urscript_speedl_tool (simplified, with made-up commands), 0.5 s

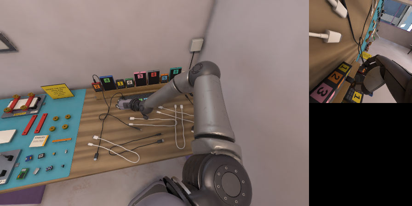R -180 572 453, -29 51 81, -95 -3 -32, 9, tips 15 24 90, 15 55 91, 5 37 62, -8 34 55. Base. Head -35 52. Camera 1483, 0 79 61, 100 0 0

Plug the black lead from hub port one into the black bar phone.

speedl(in_tool([0.057, 0.011, -0.059, -0.08, 1.17, -0.82]), a=5)
rq_move(233)
set_thumb([-0.001, 0.001, 0.000])
set_index([0.000, -0.002, 0.002])
set_middle([0.000, 0.000, 0.000])
set_ring([0.000, 0.000, 0.000])
set_base([0.000, 0.000, 0.000])
set_head([0.00, 0.00])
